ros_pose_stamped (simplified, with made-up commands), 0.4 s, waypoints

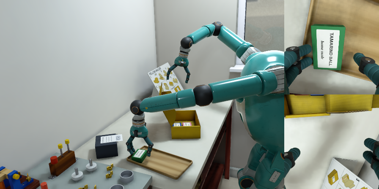R 489 -210 276, 26 2 -96, 96 10 26, 106, tips 0 -62 146, 12 61 147, -12 61 147. L 650 309 44, 3 1 -100, -98 21 -2, 69, tips 0 45 146, 12 -40 146, -12 -40 146. Base. Camera 394 1382 693, 20 -93 -30, -98 -18 -7
right_pose: {position: {x: 0.4885, y: -0.2102, z: 0.2759}, orientation: {x: 0.665, y: 0.735, z: 0.097, w: 0.090}}
right_gripper: {position: 0.1056}
right_thumb: {thumb_x: 0.0000, thumb_y: -0.0617, thumb_z: 0.1456}
right_index: {index_x: 0.0115, index_y: 0.0607, index_z: 0.1469}
right_middle: {middle_x: -0.0115, middle_y: 0.0612, middle_z: 0.1466}
left_pose: {position: {x: 0.6499, y: 0.3088, z: 0.0443}, orientation: {x: -0.627, y: 0.779, z: -0.005, w: 0.013}}
left_gripper: {position: 0.0686}
left_thumb: {thumb_x: 0.0000, thumb_y: 0.0454, thumb_z: 0.1457}
left_index: {index_x: 0.0115, index_y: -0.0404, index_z: 0.1464}
left_middle: {middle_x: -0.0115, middle_y: -0.0402, middle_z: 0.1462}
base: {forward: 0.0000, left: 0.0000, turn_left: 0.000}

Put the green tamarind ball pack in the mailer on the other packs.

right_gripper: {position: 0.1060}
right_thumb: {thumb_x: 0.0000, thumb_y: -0.0627, thumb_z: 0.1450}
right_index: {index_x: 0.0115, index_y: 0.0610, index_z: 0.1469}
right_middle: {middle_x: -0.0115, middle_y: 0.0614, middle_z: 0.1469}
left_pose: {position: {x: 0.6434, y: 0.3100, z: 0.0397}, orientation: {x: -0.627, y: 0.779, z: -0.005, w: 0.013}}
left_gripper: {position: 0.0722}
left_thumb: {thumb_x: 0.0000, thumb_y: 0.0452, thumb_z: 0.1457}
left_index: {index_x: 0.0115, index_y: -0.0444, index_z: 0.1464}
left_middle: {middle_x: -0.0115, middle_y: -0.0442, middle_z: 0.1462}
base: {forward: 0.0000, left: 0.0001, turn_left: 0.000}
